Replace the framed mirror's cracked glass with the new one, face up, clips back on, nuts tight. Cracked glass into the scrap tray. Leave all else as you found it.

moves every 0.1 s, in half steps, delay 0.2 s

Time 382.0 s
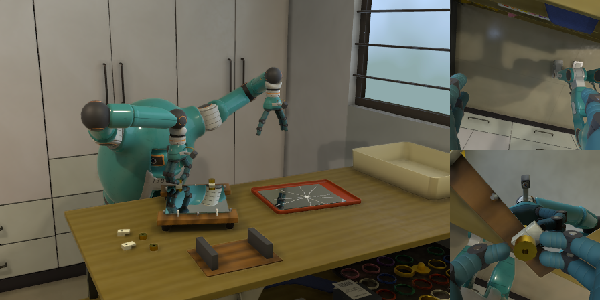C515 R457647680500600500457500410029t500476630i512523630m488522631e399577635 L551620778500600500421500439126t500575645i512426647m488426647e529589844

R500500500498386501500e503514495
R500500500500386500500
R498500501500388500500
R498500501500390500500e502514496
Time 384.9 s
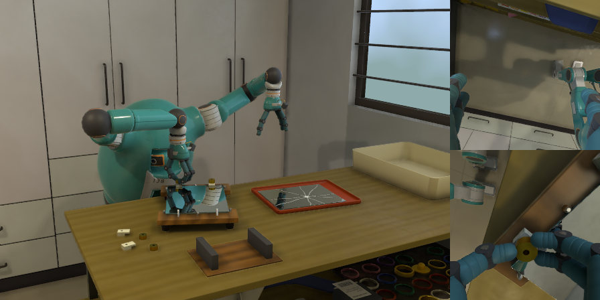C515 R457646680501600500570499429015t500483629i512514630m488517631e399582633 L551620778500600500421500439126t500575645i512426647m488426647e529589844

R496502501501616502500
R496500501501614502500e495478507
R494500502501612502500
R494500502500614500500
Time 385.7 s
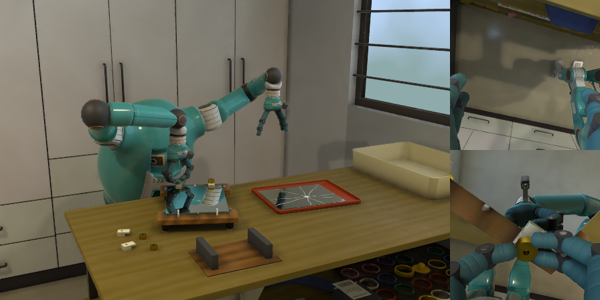C515 R457646680500600500423500437015t500483629i512514630m488517631e398575635 L551620778500600500421500439126t500575645i512426647m488426647e529589844

R497500505500612500500
R498500507500614500500
R498500507502612499500e498480510
R500500506502612499500
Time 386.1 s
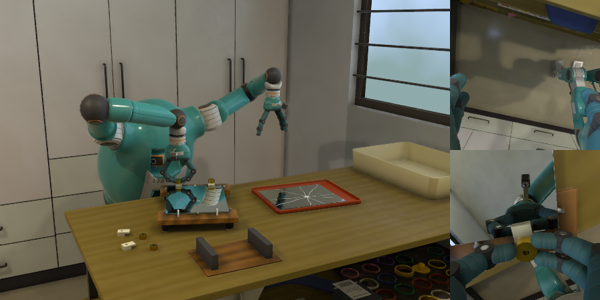C515 R457646680500600500401500514015t500483629i512514629m488516631e398571637 L551620778500600500421500439126t500575645i512426647m488426647e529589843

R501500504500614500500e502476511
R501500504500614500500
R503500503502614499500
R503500503502612499500e502476514
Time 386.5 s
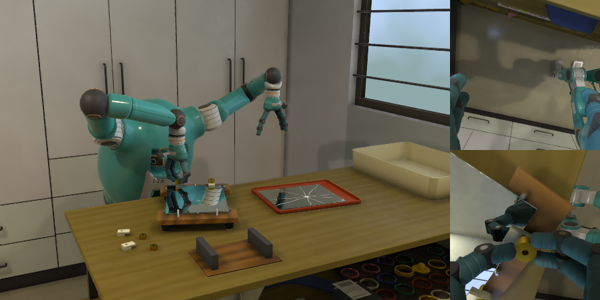C515 R456647680500600500443500582015t500482629i512513629m488516631e397567639 L551620778500600500421500439126t500575645i512426647m488426647e529589844

R504500502500612500500
R504500502500588500500t500504498i500497499m500495498
R503500500500544500500t500500501i500499500m500499500
R503500500500514500500t500499500i500502500m500502500
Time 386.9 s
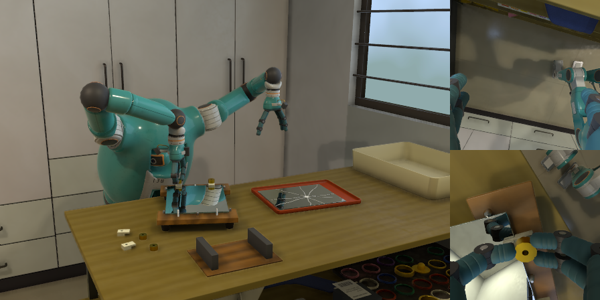C515 R456647680500600500522500597015t500482629i512513629m488516631e398562642 L551620778500600500421500439126t500575645i512426647m488426647e529589844

Rt500497500i500503500m500503500
Rt500496500i500505500m500505500
Rt500495501i500507501m500506500
Rt500496500i500506501m500504500
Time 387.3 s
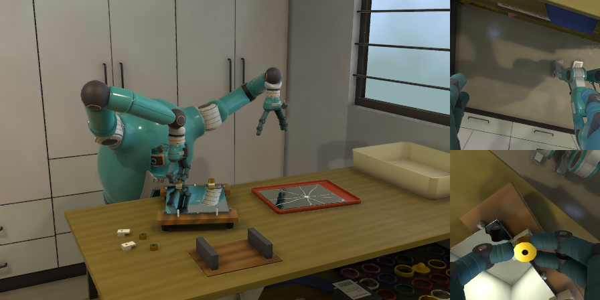C515 R456647681500600500541500591018t500480629i512515629m488517631e398562642 L551620778500600500421500439126t500575645i512426647m488426647e529589844

Rt500499500
hold
hold
Ri500501500
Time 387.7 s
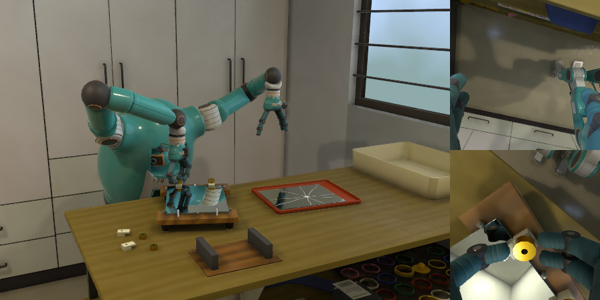C515 R457647681500600500541500591028t500477629i512522630m488522631e398562642 L551620778500600500421500439126t500575645i512426647m488426647e529589844

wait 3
R500500500500454500500
R500500500500408500500e498514491
R500500500499390498500
R500498500499388498500
R500500500498386501500
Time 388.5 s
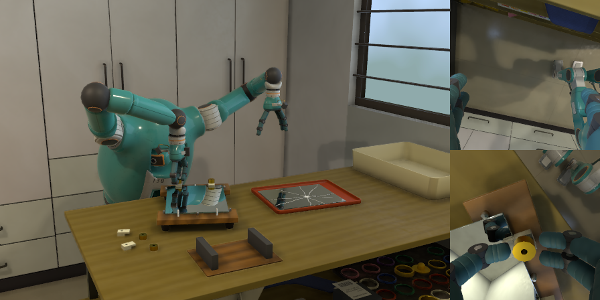C515 R457647681500600501509500600029t500477629i512522630m488522631e398563641 L551620778500600500421500439126t500575645i512426647m488426647e529589844

R500500500498388501500e503516492
R500500500500388500500
R500500500500388500500
R500500500499390498500e501518492
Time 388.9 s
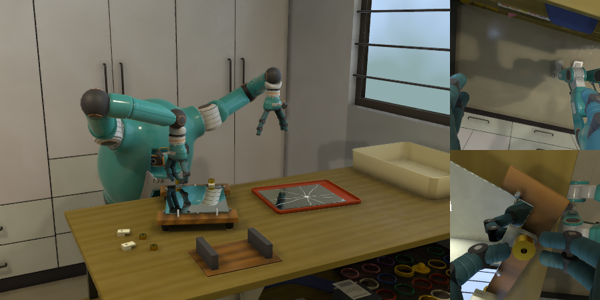C515 R457647681500600500433500574029t500477629i512522630m488522631e398568639 L551620778500600500421500439126t500575645i512426647m488426647e529589844

R500500500499388498500
R500500500500388500500
R500500500498388501500e506516495
R500500500497388500500
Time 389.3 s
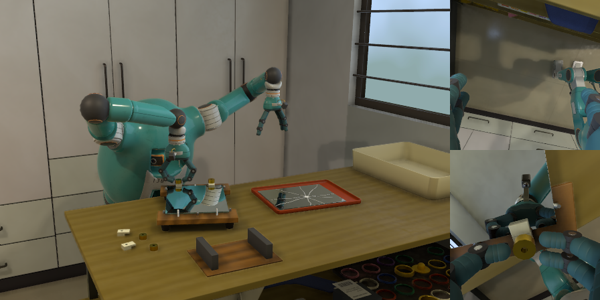C515 R457646681500600500400500501029t500477629i512522630m488522631e398572637 L551620778500600500421500439126t500575645i512426647m488426647e529589844

R500500500499386498500e500516494
R500502500500388500500
R500500500500390500500e500514494
R500500500500388500500
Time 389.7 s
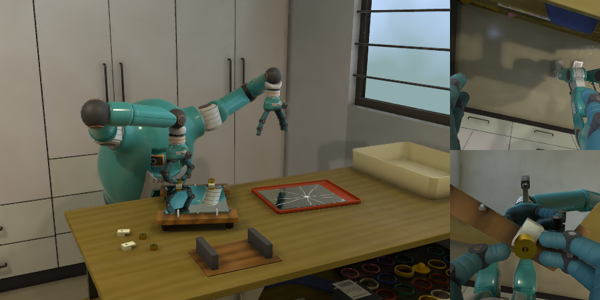C515 R457646680500600500432500426029t500477629i512522630m488522631e398576635 L551620778500600500421500439126t500575645i512426647m488426647e529589844

R500500500500386500500
R500500500498388501500e503514495
R500500500497388500500
R500500503499388498500
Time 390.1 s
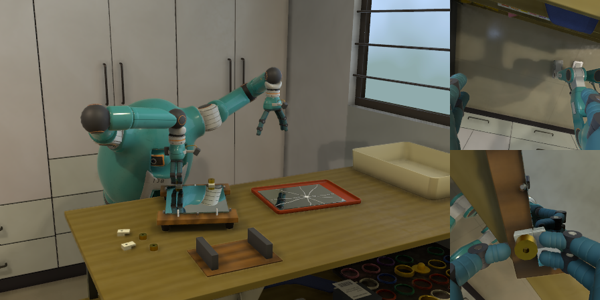C515 R457646680500600500508500400029t500477629i512522630m488522631e399580634 L551620778500600500421500439126t500575645i512426647m488426647e529589844

R498500501500386500500e500518494
R500500500500388500500
R500500500500390500500t500504500i500496500m500495499e503514497
R500500500500388500500t500505500
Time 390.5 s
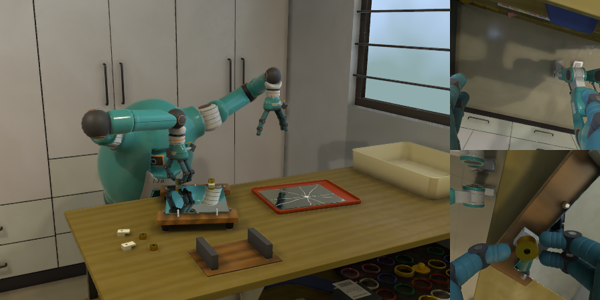C515 R457646681500600500579499439029t500477629i512522630m488522631e399583633 L551620778500600500421500439126t500575645i512426647m488426647e529589844

R500500500498394501500i500495500m500495500
R500500500500436500500t500503500i500495500m500495500
R500500500500476500500t500502500i500496500m500495500
R500500500t500501499i500499500m500498499
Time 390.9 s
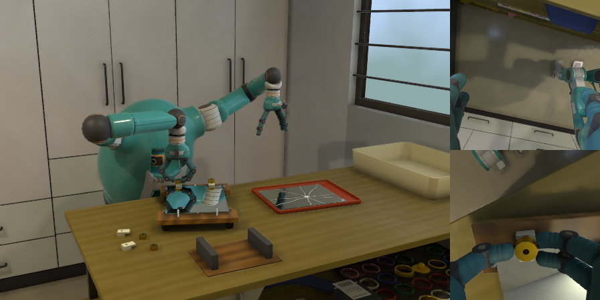C515 R457646680500600500599500515021t500481629i512519630m488518630e400587632 L551620778500600500421500439126t500575645i512426647m488426647e529589844

Rt500508495i500495497m500493496
R500500500500500500500t500514491i500490494m500488493
Rm500488493
R500500500500524500500t500514492i500490496m500486493e497486503
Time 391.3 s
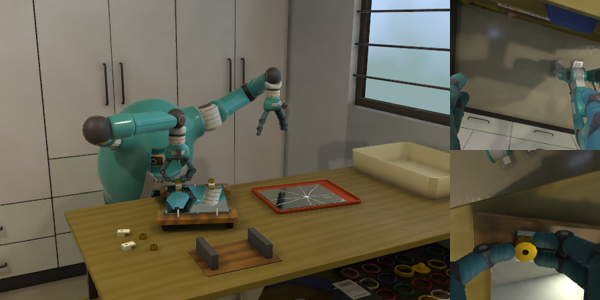C515 R457646681500600500597500525017t500482629i512515630m488516631e400588631 L551620778500600500421500439126t500575645i512426647m488426647e529589844

R500500500500568500500t500511495i500493498m500488495
R502500499500602500500t500508496i500495498m500490496
R500500500501612502500i500495498m500491496e498484504
R499500498501610502500
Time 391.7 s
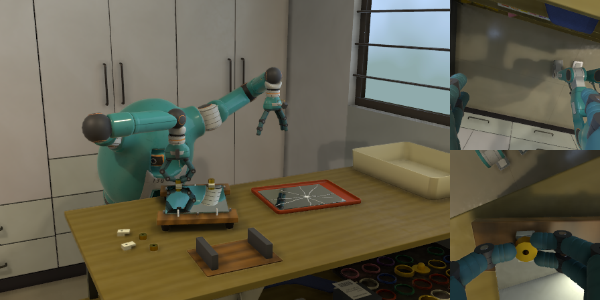C515 R457646681501600500600499503015t500483629i512513629m488516631e400586632 L551620778500600500421500439126t500575645i512426647m488426647e529589844

R499502498500612500500m500490495
R499502498500612500500e497480505
R497502500501612502500
R496502498501612502500t500508496
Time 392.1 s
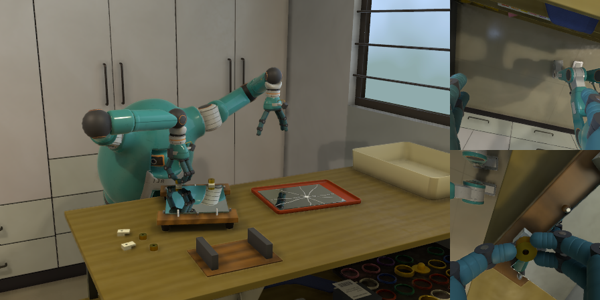C515 R457646681500600500570500429015t500483629i512513629m488516631e400583633 L551620778500600500421500439126t500575645i512426647m488426647e529589844

R494502500501614502500e494482505
R496502501500612500500t500507496
R496502501502612499500
R494502502503612500500e495482507
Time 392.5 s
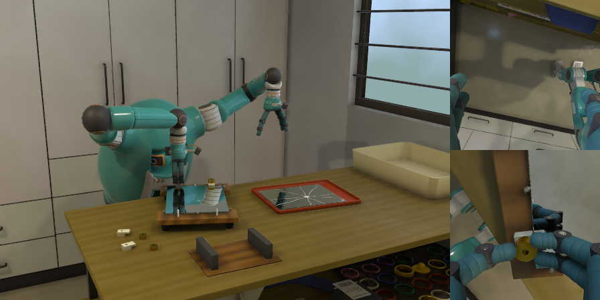C515 R457646680500600500494500400015t500483629i512513629m488516631e399579634 L552620778500600500421500439126t500575645i512426647m488426647e529589843

R495500504503612500500
R495500504501610502500
R495500504502612499500e497482508
R497500505502612499500
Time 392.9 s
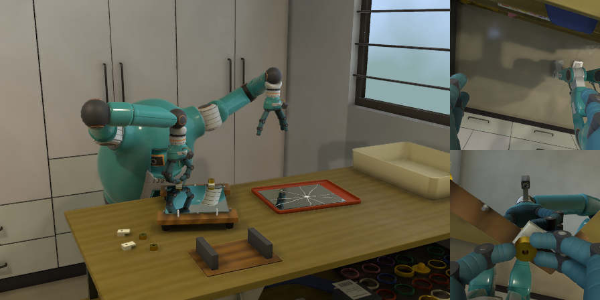C515 R457646680500600500423500437015t500482629i512513629m488516631e398575635 L551620778500600500421500439126t500575645i512426647m488426647e529589843

R497500505503612500500e498480510
R500500506503610500500
R500500506500612500500
R500500506500612500500e502478511
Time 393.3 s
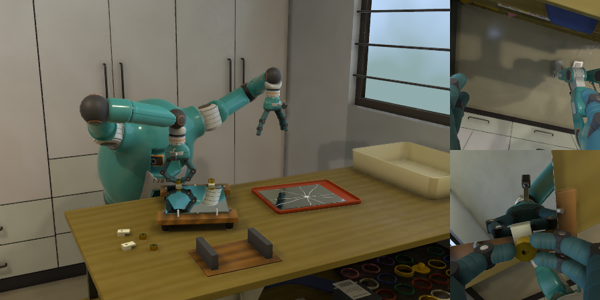C515 R457646680500600500401500515015t500482629i512513629m488516631e398571637 L551620778500600500421500439126t500575645i512426647m488426647e529589844

R501500504502612499500
R503500503502610499500e500476513
R503500503502612499500
R503500503500612500500
